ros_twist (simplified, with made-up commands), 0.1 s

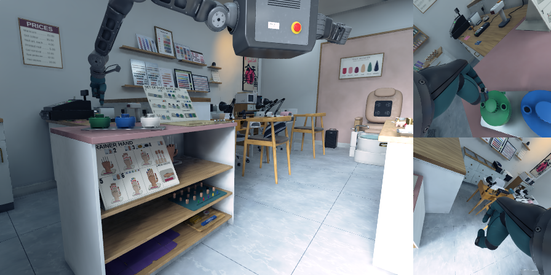R 544 -332 1260, 1 0 -100, 100 -1 1, 11, tips 17 29 107, 17 65 108, 7 44 74, -10 40 66. L 288 777 936, 0 1 -100, -94 -34 0, 6, tips 15 -32 124, 16 -60 125, 7 -45 63, -10 -43 56. Base. Camera -900 531 916, 96 -25 -15, -25 -97 0

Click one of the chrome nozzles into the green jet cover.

right_twist: {linear: {x: 0.000, y: 0.000, z: 0.000}, angular: {x: 0.00, y: 0.00, z: 0.00}}
right_gripper: {position: 0.011}
right_thumb: {thumb_x: 0.000, thumb_y: 0.000, thumb_z: 0.000}
right_index: {index_x: 0.000, index_y: 0.000, index_z: 0.000}
right_middle: {middle_x: 0.000, middle_y: 0.000, middle_z: 0.000}
right_ring: {ring_x: 0.000, ring_y: 0.000, ring_z: 0.000}
left_twist: {linear: {x: -0.027, y: 0.134, z: -0.046}, angular: {x: 0.00, y: 0.00, z: 0.00}}
left_gripper: {position: 0.000}
left_thumb: {thumb_x: 0.000, thumb_y: 0.000, thumb_z: 0.000}
left_index: {index_x: 0.000, index_y: 0.000, index_z: 0.000}
left_middle: {middle_x: 0.000, middle_y: 0.000, middle_z: 0.000}
left_ring: {ring_x: 0.000, ring_y: 0.000, ring_z: 0.000}
cmd_vel: {linear: {x: 0.000, y: 0.000}, angular: {z: 0.00}}
